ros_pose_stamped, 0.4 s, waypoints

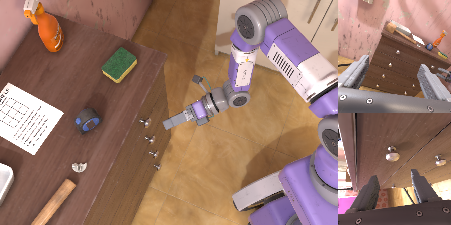R 340 -474 61, 93 -7 -35, -35 -37 -86, 62. L 443 245 283, 63 -76 -17, -71 -65 27, 94. Camera 463 -35 1230, -10 -37 -92, -93 37 -4
right_pose: {position: {x: 0.3402, y: -0.4737, z: 0.0612}, orientation: {x: -0.668, y: 0.477, z: -0.488, w: 0.296}}
right_gripper: {position: 0.0620}
left_pose: {position: {x: 0.4432, y: 0.2448, z: 0.2835}, orientation: {x: 0.732, y: -0.227, z: 0.537, w: 0.353}}
left_gripper: {position: 0.0940}

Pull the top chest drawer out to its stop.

right_pose: {position: {x: 0.3877, y: -0.4966, z: 0.0516}, orientation: {x: -0.665, y: 0.482, z: -0.485, w: 0.301}}
left_pose: {position: {x: 0.4431, y: 0.2448, z: 0.2836}, orientation: {x: 0.732, y: -0.227, z: 0.537, w: 0.353}}
